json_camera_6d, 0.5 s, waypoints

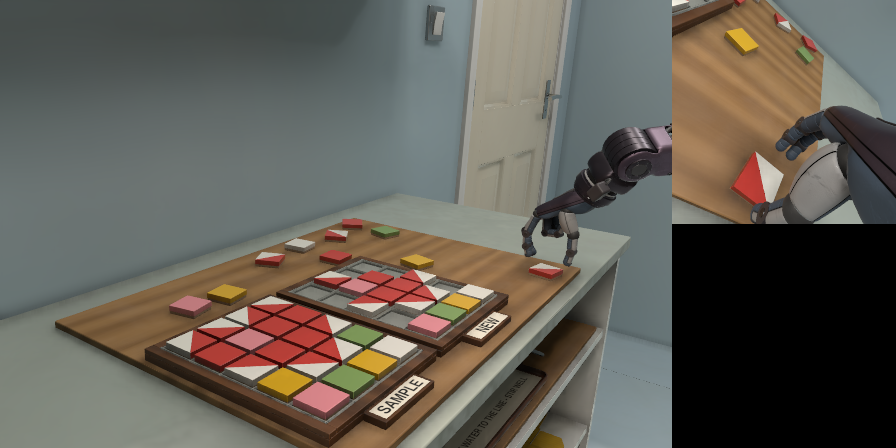R 347 49 1025, -4 96 27, -71 -22 67, 51, tips 13 8 105, 20 71 105, 6 71 106, -8 33 55, -18 33 50. Base. Camera 360, 4 -96 -27
{"arm": {"position": [0.347, 0.049, 1.025], "rotation": [-0.706, 0.168, -0.688, -0.707, -0.216, 0.673], "gripper": 0.051, "thumb": [0.013, 0.008, 0.105], "index": [0.020, 0.071, 0.105], "middle": [0.006, 0.071, 0.106], "ring": [-0.008, 0.033, 0.055], "little": [-0.018, 0.033, 0.050]}, "base": [0.000, 0.000, 0.000]}

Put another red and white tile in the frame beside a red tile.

{"arm": {"position": [0.344, 0.071, 1.030], "rotation": [-0.708, 0.169, -0.686, -0.705, -0.215, 0.675], "gripper": 0.040, "thumb": [0.013, 0.012, 0.105], "index": [0.020, 0.065, 0.105], "middle": [0.005, 0.064, 0.106], "ring": [-0.009, 0.034, 0.055], "little": [-0.018, 0.033, 0.049]}, "base": [0.000, 0.000, 0.000]}
